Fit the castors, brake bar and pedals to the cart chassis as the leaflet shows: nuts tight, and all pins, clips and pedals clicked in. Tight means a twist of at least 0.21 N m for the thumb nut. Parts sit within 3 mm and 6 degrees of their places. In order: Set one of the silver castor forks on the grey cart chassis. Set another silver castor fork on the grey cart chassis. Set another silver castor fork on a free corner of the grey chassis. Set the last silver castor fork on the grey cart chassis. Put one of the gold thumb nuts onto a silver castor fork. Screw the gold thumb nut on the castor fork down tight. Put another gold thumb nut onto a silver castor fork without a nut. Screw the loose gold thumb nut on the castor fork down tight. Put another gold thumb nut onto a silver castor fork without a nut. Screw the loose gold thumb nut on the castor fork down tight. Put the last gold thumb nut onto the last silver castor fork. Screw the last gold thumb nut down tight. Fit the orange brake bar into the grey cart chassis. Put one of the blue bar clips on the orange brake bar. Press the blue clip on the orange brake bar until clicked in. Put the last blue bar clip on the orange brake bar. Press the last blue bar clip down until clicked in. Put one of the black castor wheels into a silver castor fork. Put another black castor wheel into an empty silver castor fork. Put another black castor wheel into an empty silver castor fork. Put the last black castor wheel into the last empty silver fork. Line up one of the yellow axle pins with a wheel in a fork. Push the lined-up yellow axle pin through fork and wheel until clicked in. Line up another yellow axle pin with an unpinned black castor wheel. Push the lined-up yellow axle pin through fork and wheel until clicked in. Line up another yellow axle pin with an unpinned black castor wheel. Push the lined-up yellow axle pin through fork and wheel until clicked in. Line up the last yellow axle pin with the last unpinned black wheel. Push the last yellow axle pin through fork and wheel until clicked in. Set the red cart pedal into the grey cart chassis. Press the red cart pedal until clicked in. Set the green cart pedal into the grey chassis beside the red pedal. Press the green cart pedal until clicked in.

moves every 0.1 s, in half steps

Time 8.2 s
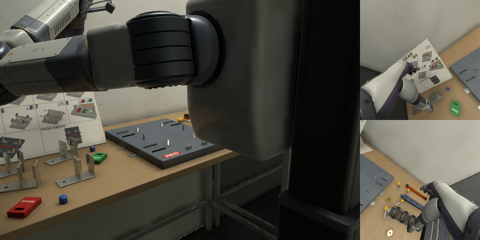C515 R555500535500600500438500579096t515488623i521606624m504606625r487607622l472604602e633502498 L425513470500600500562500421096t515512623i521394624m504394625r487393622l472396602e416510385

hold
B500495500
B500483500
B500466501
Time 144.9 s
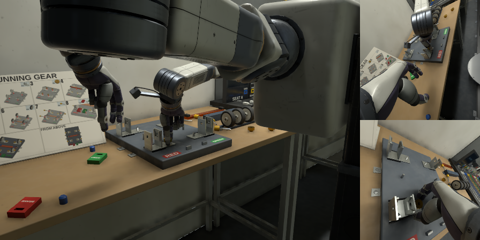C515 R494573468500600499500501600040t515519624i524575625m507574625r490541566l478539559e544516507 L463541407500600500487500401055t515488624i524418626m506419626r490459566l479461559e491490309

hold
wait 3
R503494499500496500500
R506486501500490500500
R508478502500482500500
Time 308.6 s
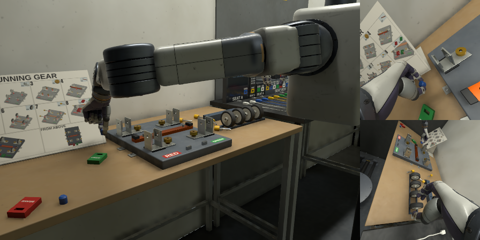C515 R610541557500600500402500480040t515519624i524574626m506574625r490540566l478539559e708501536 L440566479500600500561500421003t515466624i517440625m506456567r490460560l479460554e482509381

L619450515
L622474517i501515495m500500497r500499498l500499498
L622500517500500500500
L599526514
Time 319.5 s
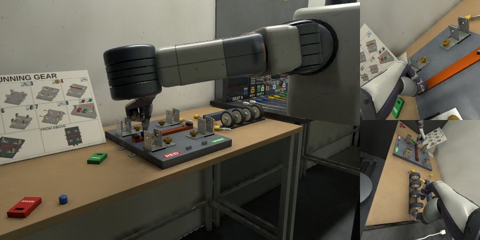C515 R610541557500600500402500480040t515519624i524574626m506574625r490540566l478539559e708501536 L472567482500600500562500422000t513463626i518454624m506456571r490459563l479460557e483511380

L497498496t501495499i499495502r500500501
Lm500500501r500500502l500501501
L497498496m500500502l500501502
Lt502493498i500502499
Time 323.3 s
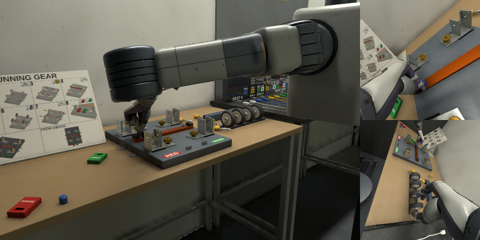C515 R610541557500600500402500480040t515519624i524574626m506574625r490540566l478539559e708501536 L471572482499600501562501422000t507444618i520469617m506454571r490459561l479460555e483512380

Lt508513506i496481508m500502500r500500502l500500501
L507512504m500503501r500501503l500501502
L505508503t508513505i497481508m500501500r500500502l500500502
L504486502t509514505i496477510m500501501r500500502l500500502
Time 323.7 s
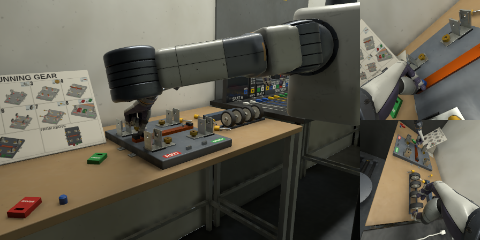C515 R610541557500600500402500480040t515519624i524574626m506574625r490540566l478539559e708501536 L471572481499600501562501422000t505449620i520467617m506455572r490459563l479461557e483512379

L498460495500500500500t509521505i495470510r500500502l500500502
L485444469t509522503i495467507m500501503
L468444433t507518502i496471504r500500502
L458468396t503510500l500500501
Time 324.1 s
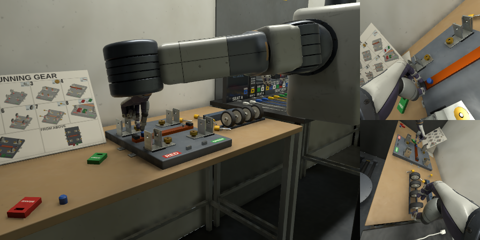C515 R610541557500600499402500480040t515519624i524574626m506574625r490540566l478539559e708501536 L468563476499600500562501422011t514472625i515437626m506456574r491459565l479461559e485508373

L452488377i500494499
L449502371
L447508370
L449512371
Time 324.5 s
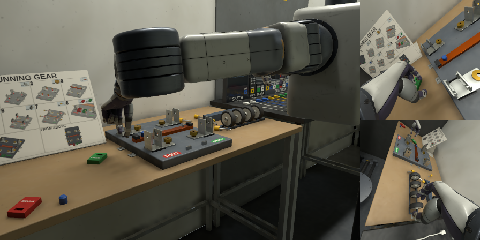C515 R610541557500600500402500480040t515519624i524574626m506574625r490540566l478539559e708501536 L459562451499600501562501422017t515476624i515431625m506456574r490459566l478461560e495505352

L449514371
L449516371
L448518373
L449522373498502499500
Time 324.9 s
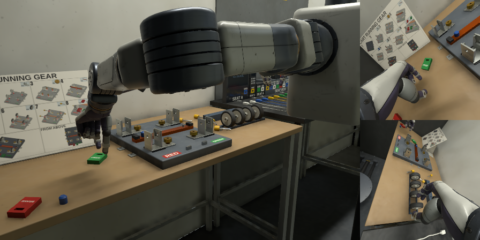C515 R610541557500600500402500480040t515519624i524574626m506574625r490540566l478539559e708501536 L448565426499600501562501422017t515476624i515431625m506456574r490459566l478461560e507501338

L451524374e542492463
Re502496501 L449526373e534496470
L454528383e527498478
L461526407e512498490
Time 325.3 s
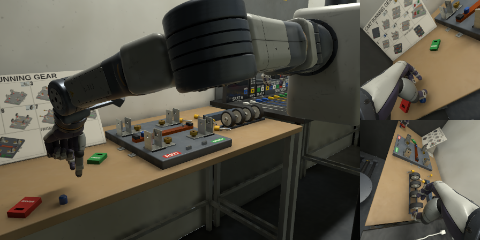C515 R610541557500600500402500480040t515519624i524574626m506574625r490540566l478539559e708501536 L439570402500600500562500421017t515476624i515431625m506456574r490459566l478461560e514500332

L477526440e505502496
L486516470
L494510486
hold
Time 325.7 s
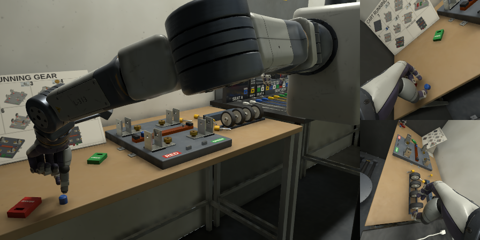C515 R610541557500600500402500480040t515519624i524574626m506574625r490540566l478539559e708501536 L435573394500600500562500421017t515476624i515431625m506456574r490459566l478461560e514500332

hold
hold
L500512500t500501500i499499500
L499524497
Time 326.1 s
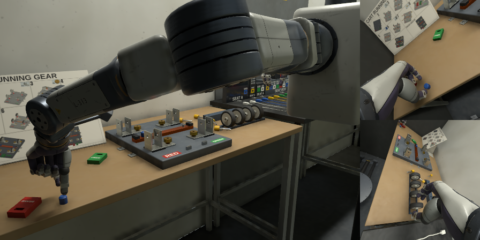C515 R610541557500600500402500480040t515519624i524574626m506574625r490540566l478539559e708501536 L435575393500600500561500421018t515476624i515431625m506456574r490459566l478461560e514500332

L499536497i500499500
L501538498
L502530501
L500518500
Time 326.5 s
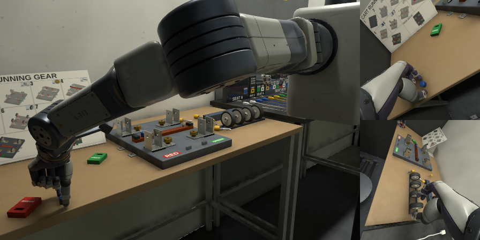C515 R610541557500600500402500480040t515519624i524574626m506574625r490540566l478539559e708501536 L435581393500600500562500421019t515477624i515430625m506456574r490459566l478461560e512501333

L500508500
hold
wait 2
Lt500495500i499504500
hold
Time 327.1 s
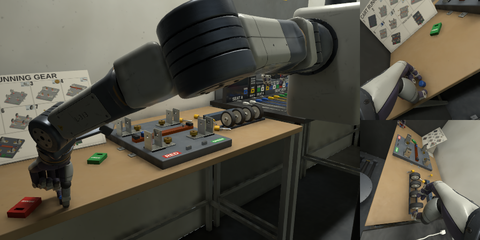C515 R610541557500600500402500480040t515519624i524574626m506574625r490540566l478539559e708501536 L435582393500600500562500421018t515476624i515431625m506456574r490459566l478461560e512501333

Lt500495500i500505500
Lt500495500i500505500
Lt500496500i500505500
Lt500496500i500505500
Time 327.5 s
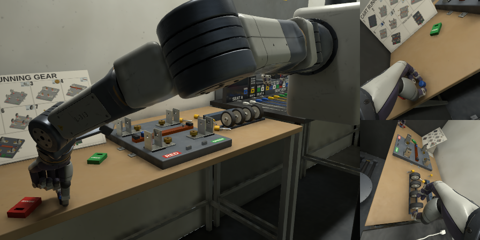C515 R610541557500600500402500480040t515519624i524574626m506574625r490540566l478539559e708501536 L435582393500600500562500421008t515469624i515436626m506456574r490459566l478461560e512501333

Lt500496500i501505500
Lt500499500i500502500
Lt501494498i501507498m500500499r500500499l501500499
Lt501488496i502512496m500500497r499500497l501500497
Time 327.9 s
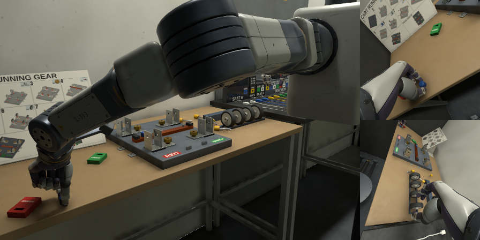C515 R610541557500600500402500480040t515519624i524574626m506574625r490540566l478539559e708501536 L435582393500600500562500421006t515468625i515439626m506456574r490459566l479461560e512501333

Lt502484494i503515494
Lm500500497r500500497
L499490502t502484495i502515495m500500497r500500497l500500498
L501470503t502489497i501510497m500500497l501500498
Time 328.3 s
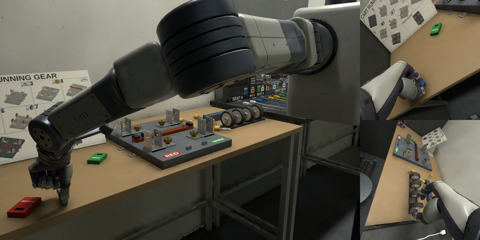C515 R610541557500600500402500480040t515519624i524574626m506574625r490540566l478539559e708501536 L435582393500600500562500421004t514467624i516440625m506456570r490459562l479461556e512501333

L510444519t502493499i500506499m500500497r500500497l501499498
L529422547m500500497r500500497l500499498
L546418579i501507498m500500497l500500498
L558428599t502492498i501508497m500500497r500499498l500500498
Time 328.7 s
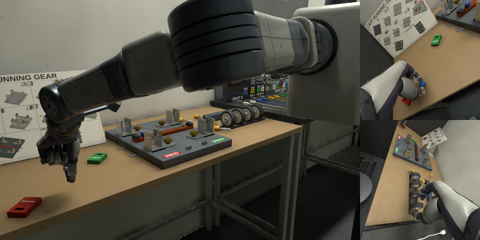C515 R610541557500600500402500480040t515519624i524574626m506574625r490540566l478539559e708501536 L440568401500600500562500421005t515467624i516439626m506456567r490459559l479460554e515499331

L564444613t502490497i501510497m500500497r500499498l500499498
L569456621t502488496i501511496
L570466619t502487496i502512496m500499498r500499498
L572472620501498498500t502486495i502514495l500499499
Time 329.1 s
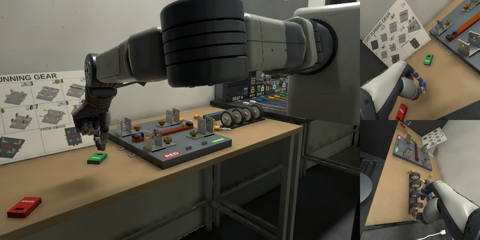C515 R610541557500600500402500480040t515519624i524574626m506574625r490540566l478539559e708501536 L453559423499600500561500421004t515467624i516440625m506455564r490458557l478459552e511500335

L573476623t502484495i502515495r499499499
L574480625r499499499
L574486625t502485495
L572490624e426514592
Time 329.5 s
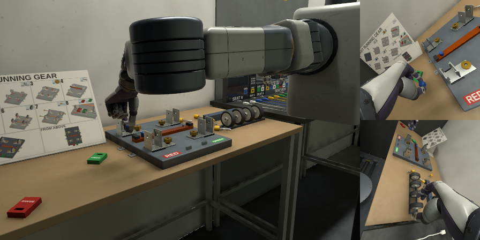C515 R610541557500600500402500480040t515519624i524574626m506574625r490540566l478539559e708501536 L468555447500600500562500422004t515466624i515440625m506455563r490457556l478458551e499503346

L574494625t502487496i502513495e428510606
L574494625t501492498i501508497
L575502624t501494498i501507498
L575506624m500500501r500500501
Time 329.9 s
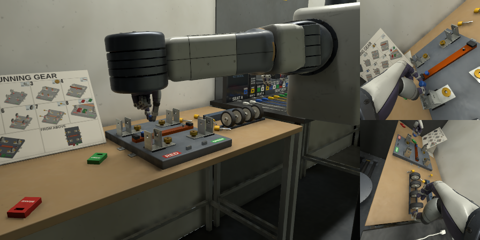C515 R610541557500600500402500480040t515519624i524574626m506574625r490540566l478539559e708501536 L482554471500600500562500422005t515467624i515439625m506455563r490457556l478458551e486506369

L575510624l501501501e461516647
L574514625t502493498m500501501e473512653
L571524622
L570536619
